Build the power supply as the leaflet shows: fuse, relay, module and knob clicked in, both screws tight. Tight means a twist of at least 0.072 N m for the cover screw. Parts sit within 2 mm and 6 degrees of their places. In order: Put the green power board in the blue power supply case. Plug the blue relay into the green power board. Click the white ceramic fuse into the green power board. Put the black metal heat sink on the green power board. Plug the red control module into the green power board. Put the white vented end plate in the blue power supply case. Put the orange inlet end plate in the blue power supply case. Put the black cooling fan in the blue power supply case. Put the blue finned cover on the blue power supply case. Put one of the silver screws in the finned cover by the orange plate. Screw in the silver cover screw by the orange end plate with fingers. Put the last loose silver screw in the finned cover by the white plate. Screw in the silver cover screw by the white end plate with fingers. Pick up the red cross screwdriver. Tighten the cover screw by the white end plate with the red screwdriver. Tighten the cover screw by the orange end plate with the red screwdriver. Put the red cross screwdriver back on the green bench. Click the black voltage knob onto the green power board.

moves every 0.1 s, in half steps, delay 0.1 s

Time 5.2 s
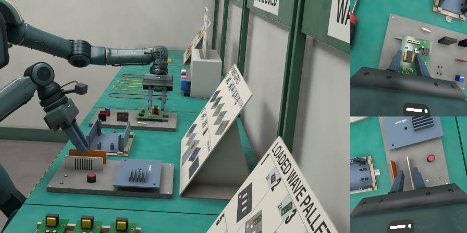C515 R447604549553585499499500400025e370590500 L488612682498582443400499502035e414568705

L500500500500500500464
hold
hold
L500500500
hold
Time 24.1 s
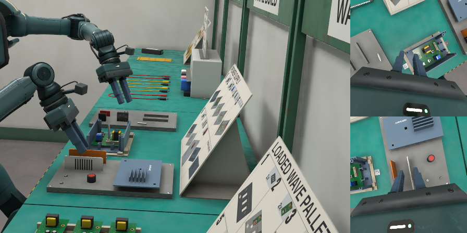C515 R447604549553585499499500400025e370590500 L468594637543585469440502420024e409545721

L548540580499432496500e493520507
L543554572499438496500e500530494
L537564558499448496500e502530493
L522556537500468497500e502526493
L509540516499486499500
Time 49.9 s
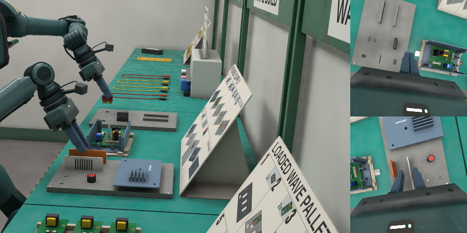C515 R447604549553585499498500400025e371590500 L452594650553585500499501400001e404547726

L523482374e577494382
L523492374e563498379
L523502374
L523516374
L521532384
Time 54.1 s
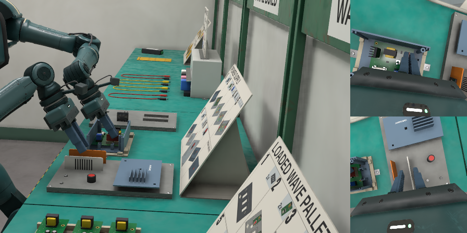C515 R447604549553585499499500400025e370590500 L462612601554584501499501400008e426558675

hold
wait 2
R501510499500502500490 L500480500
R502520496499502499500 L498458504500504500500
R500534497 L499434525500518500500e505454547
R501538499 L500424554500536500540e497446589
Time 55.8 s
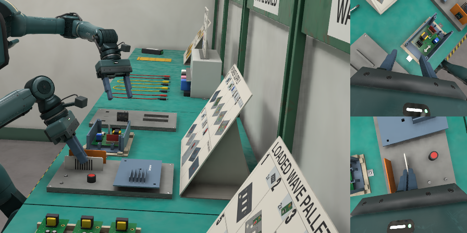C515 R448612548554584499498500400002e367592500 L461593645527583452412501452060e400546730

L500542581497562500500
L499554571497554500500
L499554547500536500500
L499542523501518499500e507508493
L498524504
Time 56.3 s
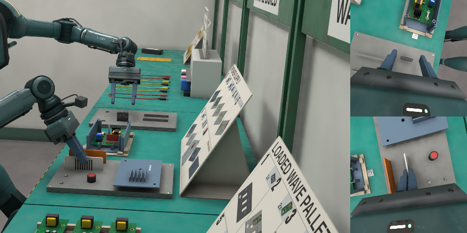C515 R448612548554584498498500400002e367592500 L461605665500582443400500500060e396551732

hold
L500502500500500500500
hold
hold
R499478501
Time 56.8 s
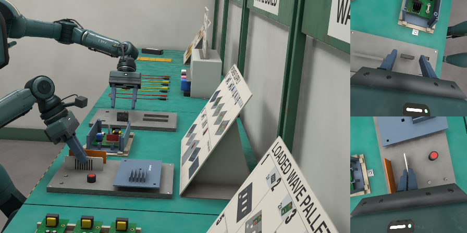C515 R448612548554584498498500400002e367592500 L461607665500582443400500501060e396551732

R501452507
R508422530501500499500e562482509
R516408556e600458512
R521412583e626442523
R523432603e630436542
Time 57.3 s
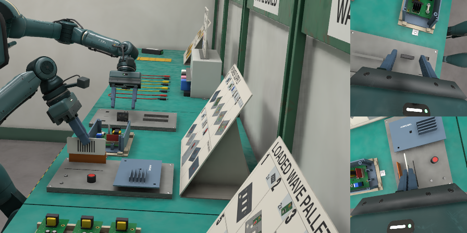C515 R449596556554584499498500400002e386584503 L461607665500582443400500501060e396551732

R525456617e622436557
R528480620e606436566
R524516607e578448556
R520544587e549466542
R512550552e521488524
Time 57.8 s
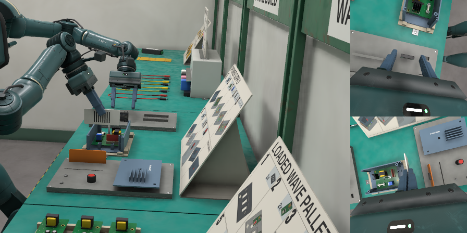C515 R455591585554584498497499400002e410570518 L461607665500582443400500501060e396551732

R506538522
R501522504
R500510500
hold
hold
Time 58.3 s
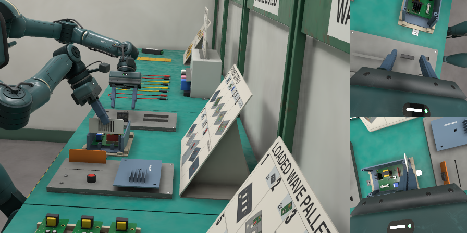C515 R456598590554584499498500400002e410571519 L461607665500582443400500501060e396551732

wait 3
R499504499
R497510497
R497514500
R499514501
R500512500
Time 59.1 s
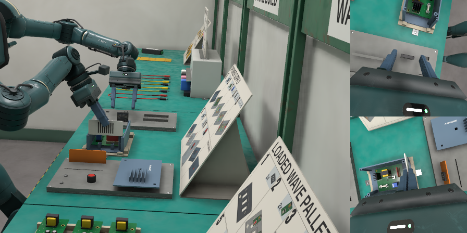C515 R456600589554584499498500400002e409572519 L461607665500582443400500501060e396551732

R500510500
R500506500
hold
hold
R500518500
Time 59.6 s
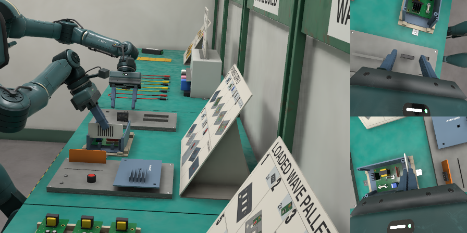C515 R456602590554584499498500400002e409573519 L461607665500582443400500501060e396551732

R500534500
R499542499
R500536500
R500528500
R500518500
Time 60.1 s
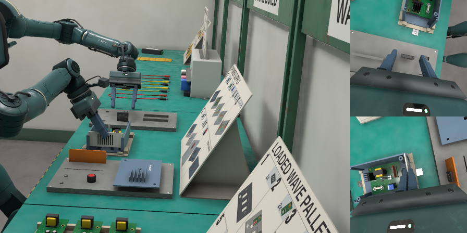C515 R456609590554584499498500400002e407576519 L461607665500582443400500501060e396551732

R499510499
hold
R500502500
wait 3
R500500500500500500515
R500500500500500500510
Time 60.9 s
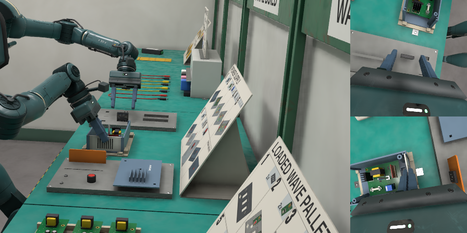C515 R456611590554584499498500400002e406577518 L461607665500582443400500501060e396551732

hold
hold
hold
hold
R500480497
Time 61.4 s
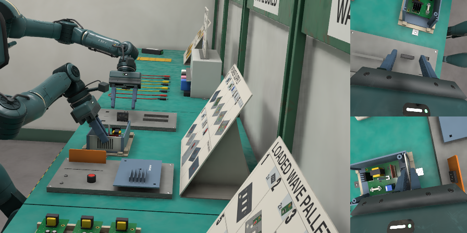C515 R456612590554584499498500400012e406577518 L461607665500582443400500501060e396551732

R498456491
R490432468
R482426441500500500513
R476440414
R471468399
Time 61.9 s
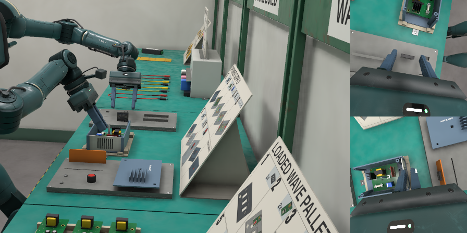C515 R454599583554584499498501400012e405571513 L461607665500582443400500501060e396551732

R472508404
R477536421
R485544451
R493536480
R497520497
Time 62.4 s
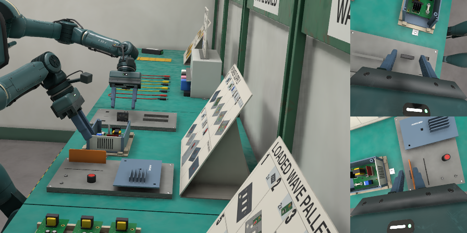C515 R448601562554584499498501400025e388567494 L461607665500582443400500501060e396551732

R500508500
hold
hold
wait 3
R500508500500500500490
R500518500
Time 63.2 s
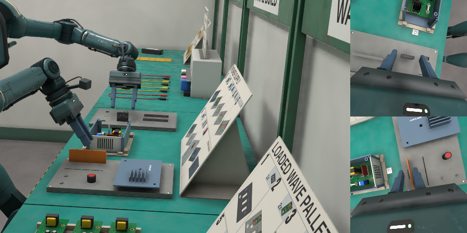C515 R448604562554584499498500400024e387568494 L461607665500582443400500501060e396551732

R500526500
R500526500
R500518500
R500512500
hold
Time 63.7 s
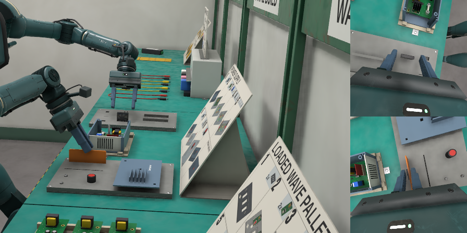C515 R448609562554584499498500400015e386570494 L461607665500582443400500501060e396551732

hold
hold
R500500500500500500485
hold
hold
hold
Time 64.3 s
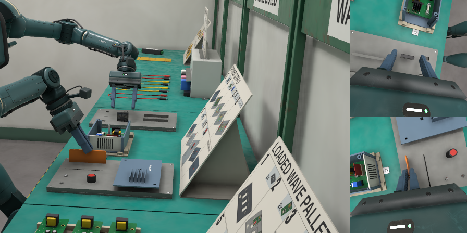C515 R448610562554584499498500400003e386570494 L461607665500582443400500501060e396551732

hold
hold
R499478501
R500454508e520480504
R507430537
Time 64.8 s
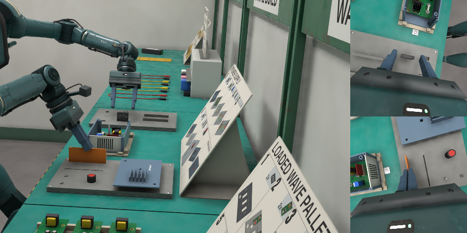C515 R448605562554584499498500400002e387568494 L461607665500582443400500501060e396551732

R512420567
R516426596
R517440611e604484600
R517456620e600452601
R517466623e588434601
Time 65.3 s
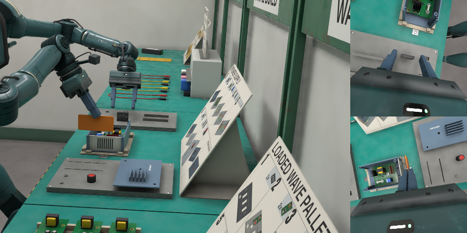C515 R451589586554584499498500400002e411563515 L461607665500582443400500501060e396551732

R518476624e574438608
R518486627e559444613
R519496626e544460614
R517508623
R516528610
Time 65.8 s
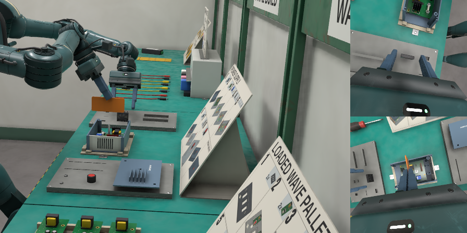C515 R456586619554584498497500400002e425551545 L461607665500582443400500501060e396551732

R512546591
R507548556
R503538524
R501522504
hold
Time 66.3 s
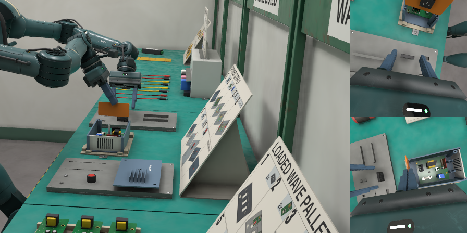C515 R457595632554584499498500400002e425555558 L461607665500582443400500501060e396551732

hold
hold
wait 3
R500506500
R500512500
R500514500
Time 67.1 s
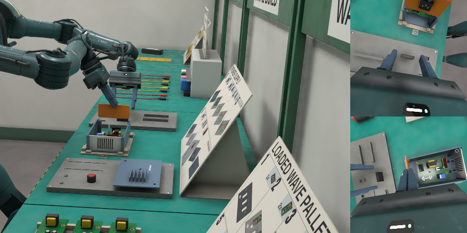C515 R457596632554584499498500400002e425556557 L461607665500582443400500501060e396551732

R500512500
R500512500
R500510500
R500506500
hold
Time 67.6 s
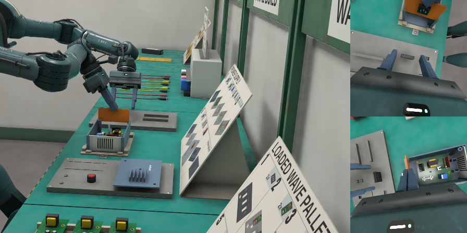C515 R457599632554584499498500400002e424557557 L461607665500582443400500501060e396551732

hold
hold
R500518500
R500534500
R500542500
R500536500
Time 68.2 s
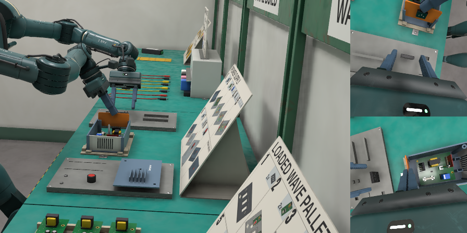C515 R457604632554584499498500400002e424559557 L461607665500582443400500501060e396551732

R499528499
R500518500
hold
R500504500
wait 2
R500502500
R500500500500500503515
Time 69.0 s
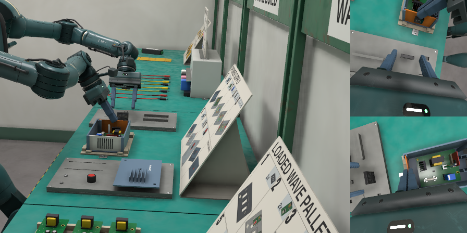C515 R457609632554584499498500400002e423562557 L461607665500582443400500501060e396551732

R500500500500500503510
R500500500500500500500
hold
hold
hold
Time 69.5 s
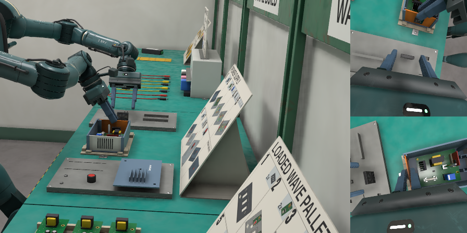C515 R457609632554584499498500400012e423562557 L461607665500582443400500501060e396551732

R503480492500504500500 L500510500500500500490
R505460476500512500540 L501518499
R517454436500530500540 L500524497
R526460395499548499540e504468448 L500522500
R535470369500558497537e502462434 L500518500
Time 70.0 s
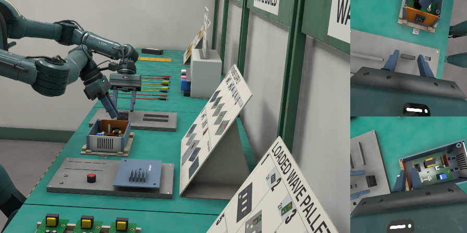C515 R459603626553584494488501401021e424560554 L461610665500582443400500501050e396553732

R534480364499562499500e499458433 L500512500
R534488364499564499500e495466437
R535490366497564497500e494456446 L500502500500500500460
R534496364497562500500e490470447 L500500500500500500460
R534498364497562500500e488486454 L500500500500500500460
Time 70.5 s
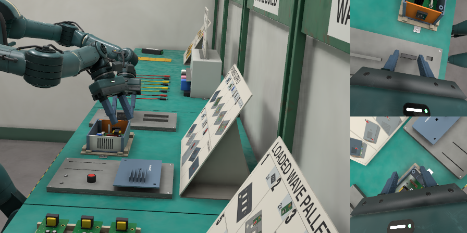C515 R469597588542583464433502425058e423548535 L461613665500582443400500501044e396553731

R534504367497562500500e488484460 L500500500500500500460
R533506370499560499500e489480464
R533510370499560499500
R532516371497558500500
R529524382497554500500
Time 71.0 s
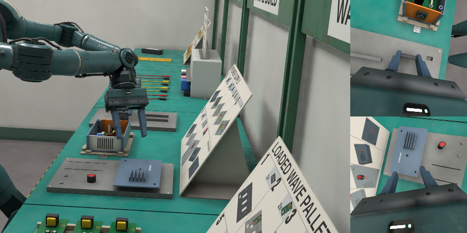C515 R478599557520583448406501467058e420546527 L461613665500582443400500501039e396554732

R525532399497546500500
R516532434499530499500
R510528467499516499500
R503518489
hold
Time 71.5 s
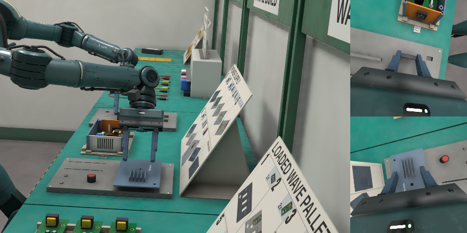C515 R483605535500582443400501501058e420550527 L461613665500582443400500501039e396554732

hold
hold
L499478499
L499454490
L498430462
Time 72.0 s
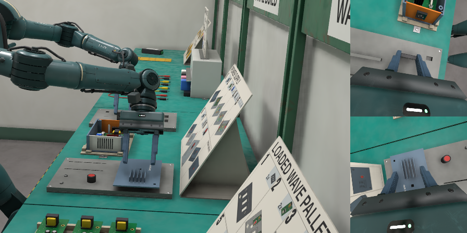C515 R484606534500582443400502502058e420550527 L460612665500582443400500501039e396554732

L492422426e525472483
L491432398e543472467
L490448382
L489466375
L489472372
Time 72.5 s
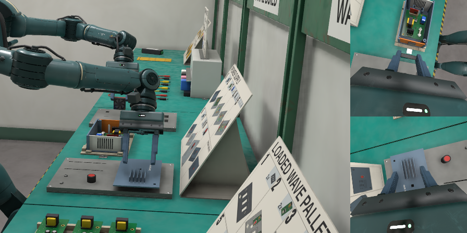C515 R484607534500582443400502502058e420550527 L459595645500583444400500501039e404547726

L488484371
L488494371
L488508371e553494409
L489522375
L491546395
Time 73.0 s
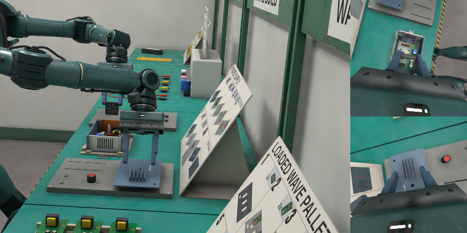C515 R484606534500582443400502501058e420550527 L457592611499583444400500501039e419546706

L493564423
L496560460
L499544487
L503524500
hold
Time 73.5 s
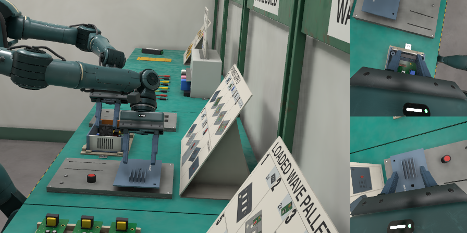C515 R484606534500582443400502501058e420550527 L456604593500583444400501501039e424552692

hold
hold
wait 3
L500506500
L500514500
L499520499
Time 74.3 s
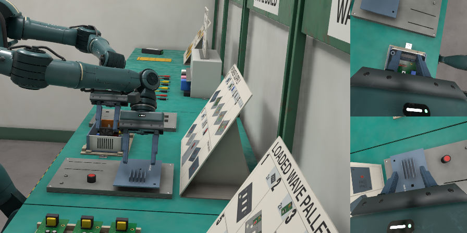C515 R484606534500582443400502501058e420550527 L456606594500582443400501501039e424553692

L500518500
hold
L500504500
hold
hold
hold
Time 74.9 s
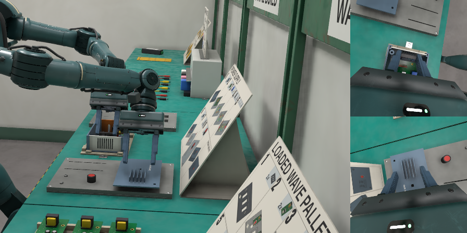C515 R484606534500582443400502501058e420550527 L456609593500583444400501501039e424554691

L500506500
L500514500
L500518500
L500514500
L500508500
hold
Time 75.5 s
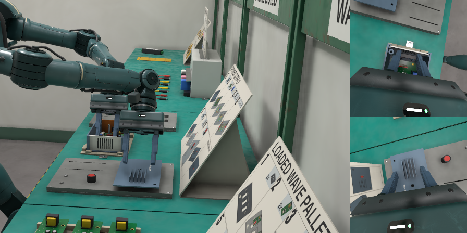C515 R484606534500582443400502501058e420550527 L456612593500582443400501501039e424556691

hold
hold
L500502500500500500514
L500502500500500500505
hold
hold
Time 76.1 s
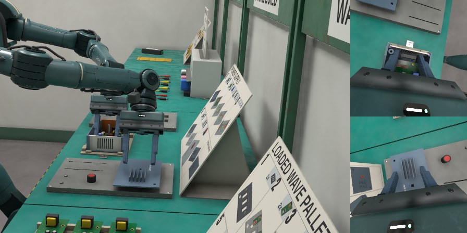C515 R484606534500582443400502501058e420550527 L456613594500582443400501501044e424556691

hold
hold
R500510500500500500490 L498480507500498500500
R500518500 L499460523500494500516
R499524501 L500450562500484500500
R500522500 L498454602500474500500
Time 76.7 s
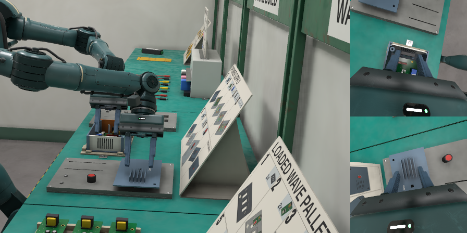C515 R484609534500582443400502502048e420550527 L456607597502582443400501498048e423554694

R500518500 L496458627500468500500
R500512500 L496464633500466500500e435466616
L498468634500466500500
R500502500500500500460 L498472634501466501500
R501500501500500500460 L496476636501464501500
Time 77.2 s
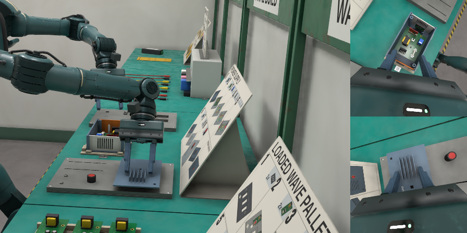C515 R484612534500582443400502502048e420552528 L455597630519582446405501469060e409546721

R500500500500500500460 L496480636500464500500
R499500501500500500490 L497484637500464500500
R499500501500500500490 L497488637501464501500
R500500500500500500490 L498498629501466501500
L497510613500470500500
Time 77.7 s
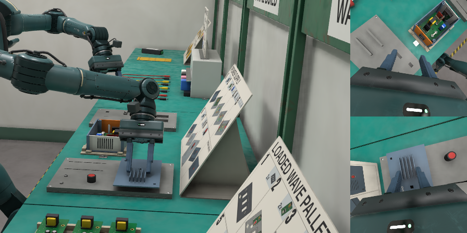C515 R484612534500582443400501502038e420552528 L453592665535582455420501440060e382543741

L499520576500480500500
L499522541500490500500
L501516516
hold
hold
